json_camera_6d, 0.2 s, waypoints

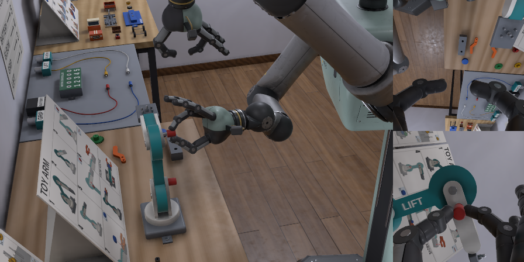R -48 5 1208, -88 17 -43, -4 -95 -29, 10, tips 0 -14 143, 23 79 145, 0 14 145, -23 78 145. L -34 -185 1263, -1 69 72, -98 15 -15, 27, tips 0 23 129, 23 -102 129, 0 -22 131, -23 -103 129. Base. Camera 876, -4 -85 -53
{"right": {"position": [-0.048, 0.005, 1.208], "rotation": [0.464, 0.241, -0.852, -0.043, -0.955, -0.294], "gripper": 0.010, "thumb": [0.000, -0.014, 0.143], "index": [0.023, 0.079, 0.145], "middle": [0.000, 0.014, 0.145], "ring": [-0.023, 0.078, 0.145]}, "left": {"position": [-0.034, -0.185, 1.263], "rotation": [0.211, 0.705, -0.677, -0.978, 0.146, -0.152], "gripper": 0.027, "thumb": [0.000, 0.023, 0.129], "index": [0.023, -0.102, 0.129], "middle": [0.000, -0.022, 0.131], "ring": [-0.023, -0.103, 0.129]}, "base": [0.000, 0.000, 0.000]}

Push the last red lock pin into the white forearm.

{"right": {"position": [-0.061, 0.006, 1.206], "rotation": [0.464, 0.232, -0.855, -0.057, -0.955, -0.290], "gripper": 0.000, "thumb": [0.000, 0.011, 0.129], "index": [0.023, 0.079, 0.145], "middle": [0.000, -0.025, 0.119], "ring": [-0.023, 0.078, 0.145]}, "left": {"position": [-0.034, -0.185, 1.263], "rotation": [0.210, 0.696, -0.687, -0.978, 0.147, -0.150], "gripper": 0.028, "thumb": [0.000, 0.023, 0.129], "index": [0.023, -0.103, 0.129], "middle": [0.000, -0.022, 0.131], "ring": [-0.023, -0.104, 0.128]}, "base": [0.000, 0.000, 0.001]}
